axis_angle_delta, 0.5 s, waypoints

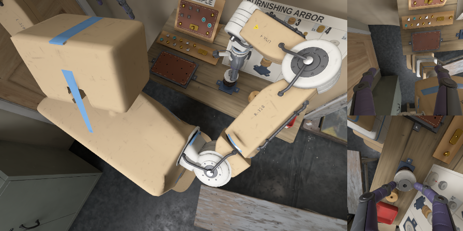R 396 -175 142, 0 0 -100, 91 42 0, 38, tips 0 -28 146, 0 27 147. L 309 269 358, 0 0 -100, 0 -100 0, 126, tips 0 75 146, 0 -74 147. Base. Camera -3 -258 848, 16 26 -95, 53 -84 -14

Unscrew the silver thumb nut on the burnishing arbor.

right position: 0.0 0.0 0.1; rotation: -0.01 0.01 -1.00 12.0; gripper: 1.5; thumb: 0.0 0.4 0.0; index: 0.0 -0.4 0.0
left position: 0.0 0.0 0.0
base: 0.0 0.0 0.1
